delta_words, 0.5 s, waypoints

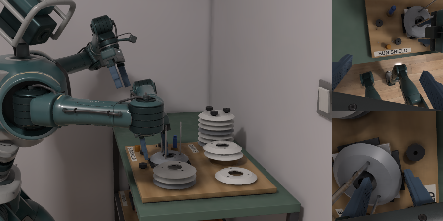R -30 529 1495, 17 99 3, -97 17 -19, 53. L -145 342 1670, 34 92 -21, -15 -17 -97, 110. Base. Camera 582, 0 25 97, 100 0 0

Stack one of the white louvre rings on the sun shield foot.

R left 1 up 42 near 1 L right 0 B500500500
